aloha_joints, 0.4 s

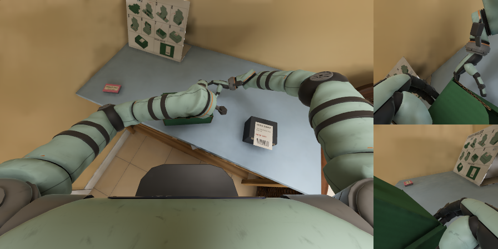R joints 77 41 -109 53 -3 61 108, 543 -109 816, -50 64 -58, 78 62 1, 66, tips 13 0 105, 18 79 105, 3 79 105. L joints 60 15 -60 112 140 127 -153, 454 -59 922, 24 -2 -97, -96 10 -24, 54, tips 13 -3 104, 17 -69 105, 3 -70 105. Torso joints 238. Base. Head 0 57. Camera 128 -1 1340, 42 0 -91, 0 -100 0
[1.050, 0.260, -1.048, 1.954, 2.437, 2.224, -2.667, 0.67, 0.013, -0.003, 0.104, 0.017, -0.069, 0.105, 0.003, -0.070, 0.105, 1.347, 0.713, -1.895, 0.917, -0.058, 1.070, 1.891, 0.82, 0.013, 0.000, 0.105, 0.018, 0.079, 0.105, 0.003, 0.079, 0.105, 0.238, 0.000, 0.000, 0.000, 0.001, 1.000]

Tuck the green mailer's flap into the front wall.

[1.011, 0.240, -1.026, 1.904, 2.508, 2.197, -2.677, 0.51, 0.012, -0.009, 0.105, 0.017, -0.067, 0.105, 0.003, -0.069, 0.105, 1.347, 0.711, -1.895, 0.914, -0.058, 1.072, 1.891, 0.82, 0.012, 0.000, 0.105, 0.018, 0.078, 0.105, 0.003, 0.079, 0.105, 0.238, 0.000, 0.000, 0.000, 0.001, 1.000]
